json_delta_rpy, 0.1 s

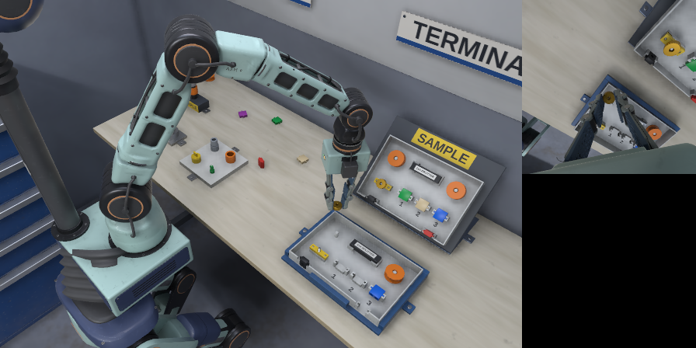R 430 -282 98, 0 0 -100, 79 -62 0, 24. Base. Camera -221 -679 905, 50 52 -69, 71 -70 -1

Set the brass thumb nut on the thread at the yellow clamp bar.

{"arm": {"position": {"x": -8.0, "y": -3.4, "z": 0.8}, "rotation": {"roll": -0.1, "pitch": 0.5, "yaw": 4.1}, "grip": 0.01}}
